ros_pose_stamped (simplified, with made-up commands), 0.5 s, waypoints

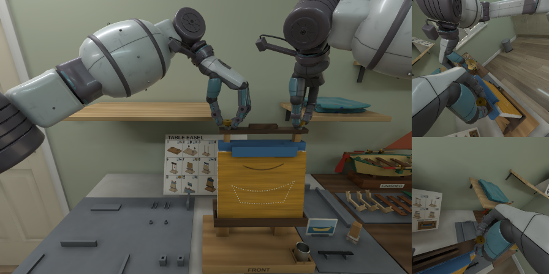R 759 -260 1256, 1 0 -100, 75 -66 1, 19, tips 21 38 152, 34 76 154, 8 79 154. L 758 -58 1253, 3 0 -100, 19 98 0, 19, tips 23 -39 153, 34 -80 155, 9 -77 154. Base. Head 0 20. Camera 242 1 1389, 94 0 -34, 0 -100 0
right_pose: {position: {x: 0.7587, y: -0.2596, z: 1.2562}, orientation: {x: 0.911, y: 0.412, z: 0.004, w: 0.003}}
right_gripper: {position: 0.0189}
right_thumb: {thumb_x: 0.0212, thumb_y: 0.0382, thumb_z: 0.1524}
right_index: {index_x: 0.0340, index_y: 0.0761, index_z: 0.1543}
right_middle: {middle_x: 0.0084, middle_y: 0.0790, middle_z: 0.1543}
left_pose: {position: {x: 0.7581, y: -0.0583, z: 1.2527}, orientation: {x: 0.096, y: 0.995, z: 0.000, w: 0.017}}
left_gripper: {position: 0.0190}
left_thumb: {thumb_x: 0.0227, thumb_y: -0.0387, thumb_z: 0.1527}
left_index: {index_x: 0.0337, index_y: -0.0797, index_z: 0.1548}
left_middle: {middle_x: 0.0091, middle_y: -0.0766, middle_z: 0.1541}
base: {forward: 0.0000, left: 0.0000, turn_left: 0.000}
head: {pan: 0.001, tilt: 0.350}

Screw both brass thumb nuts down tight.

right_pose: {position: {x: 0.7581, y: -0.2609, z: 1.2570}, orientation: {x: 0.975, y: 0.221, z: 0.002, w: 0.010}}
right_gripper: {position: 0.0040}
right_thumb: {thumb_x: 0.0232, thumb_y: 0.0542, thumb_z: 0.1474}
right_index: {index_x: 0.0326, index_y: 0.0684, index_z: 0.1520}
right_middle: {middle_x: 0.0079, middle_y: 0.0681, middle_z: 0.1501}
left_pose: {position: {x: 0.7575, y: -0.0591, z: 1.2523}, orientation: {x: 0.294, y: 0.956, z: 0.004, w: 0.012}}
left_gripper: {position: 0.0041}
left_thumb: {thumb_x: 0.0235, thumb_y: -0.0575, thumb_z: 0.1468}
left_index: {index_x: 0.0319, index_y: -0.0678, index_z: 0.1514}
left_middle: {middle_x: 0.0083, middle_y: -0.0683, middle_z: 0.1508}
head: {pan: -0.002, tilt: 0.351}
